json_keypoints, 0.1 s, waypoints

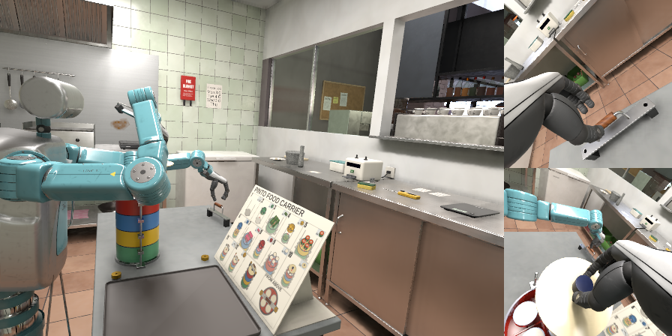R 425 -63 1132, -14 20 -97, 80 61 1, 16, tips 16 25 124, 16 66 125, 7 45 62. L 773 197 898, 5 1 -100, -99 -16 -5, 34, tips 15 -22 124, 21 -71 125, 4 -71 125. Base. Camera 273 -1104 1279, 45 88 -16, 89 -45 6
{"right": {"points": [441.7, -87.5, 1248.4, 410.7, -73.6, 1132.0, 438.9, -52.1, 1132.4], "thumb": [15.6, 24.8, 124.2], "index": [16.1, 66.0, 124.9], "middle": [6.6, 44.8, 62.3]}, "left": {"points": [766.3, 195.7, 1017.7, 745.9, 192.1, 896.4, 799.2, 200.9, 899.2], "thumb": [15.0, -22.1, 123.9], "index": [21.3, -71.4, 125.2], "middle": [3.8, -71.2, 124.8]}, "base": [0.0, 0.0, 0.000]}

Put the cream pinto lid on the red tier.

{"right": {"points": [404.3, -89.2, 1238.0, 378.3, -71.0, 1121.8, 394.3, -58.5, 1122.0], "thumb": [16.7, 39.1, 121.0], "index": [17.7, 52.6, 121.1], "middle": [6.6, 44.8, 62.2]}, "left": {"points": [766.2, 195.5, 1018.0, 745.7, 192.2, 896.7, 799.3, 200.5, 899.6], "thumb": [15.1, -21.9, 124.0], "index": [21.2, -71.6, 125.3], "middle": [3.8, -71.3, 124.9]}, "base": [0.2, 0.1, 0.000]}
